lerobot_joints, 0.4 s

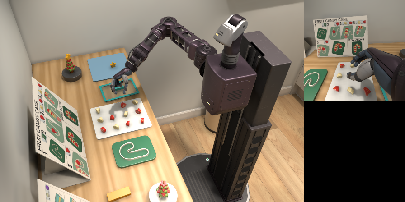R joints 93 81 -97 128 60 -37 93, 472 -191 1016, 18 67 -72, 96 -27 0, 26, tips 13 20 105, 20 58 105, 5 59 105, -8 33 55, -17 33 50. Torso joints 641. Base. Camera 619 842 1968, -20 -69 -70, -96 28 0
{"j1.pos": 93.3, "j2.pos": 81.0, "j3.pos": -97.2, "j4.pos": 128.4, "j5.pos": 60.0, "j6.pos": -36.9, "j7.pos": 93.0, "grip.pos": 32, "thumb_x.pos": 12.6, "thumb_y.pos": 20.0, "thumb_z.pos": 104.7, "index_x.pos": 20.0, "index_y.pos": 58.4, "index_z.pos": 105.2, "middle_x.pos": 5.3, "middle_y.pos": 58.8, "middle_z.pos": 105.0, "ring_x.pos": -8.2, "ring_y.pos": 33.4, "ring_z.pos": 55.3, "little_x.pos": -17.4, "little_y.pos": 33.1, "little_z.pos": 50.0, "t1.pos": 641.5, "forward.pos": 0.0, "left.pos": 0.0, "turn_left.pos": 0.0}

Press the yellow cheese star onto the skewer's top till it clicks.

{"j1.pos": 89.5, "j2.pos": 93.6, "j3.pos": -96.5, "j4.pos": 125.2, "j5.pos": 56.7, "j6.pos": -34.9, "j7.pos": 93.8, "grip.pos": 32, "thumb_x.pos": 12.9, "thumb_y.pos": 20.0, "thumb_z.pos": 105.0, "index_x.pos": 20.0, "index_y.pos": 58.9, "index_z.pos": 105.2, "middle_x.pos": 5.3, "middle_y.pos": 58.2, "middle_z.pos": 105.1, "ring_x.pos": -8.2, "ring_y.pos": 33.4, "ring_z.pos": 54.8, "little_x.pos": -17.1, "little_y.pos": 33.1, "little_z.pos": 50.2, "t1.pos": 641.5, "forward.pos": -0.1, "left.pos": -0.1, "turn_left.pos": 0.0}
